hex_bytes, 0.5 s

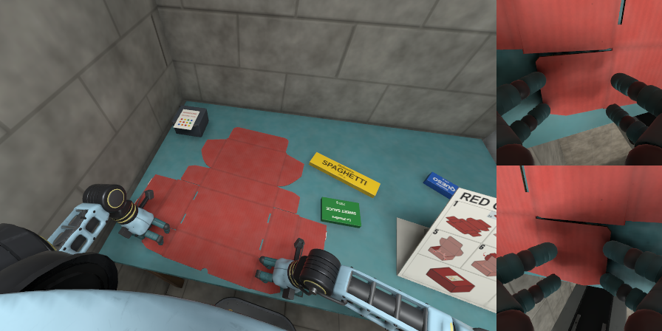R 72 693 114, -34 93 11, 89 36 -29, 39, tips 19 -26 111, 19 29 113, -19 29 113, -19 -26 111. L -288 681 231, 24 97 -7, 92 -25 -30, 59, tips 19 37 119, 19 -39 120, -19 -39 120, -19 37 119. Base. Head 17 54. Camera 1504, 0 81 59, 100 0 0

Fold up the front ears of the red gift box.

7F568867691C8147FDAC08008008008007E57E58007E47E68008008008029385FD4AB7FF7F280180080080080080F7F98008137F9800800800800800800800800
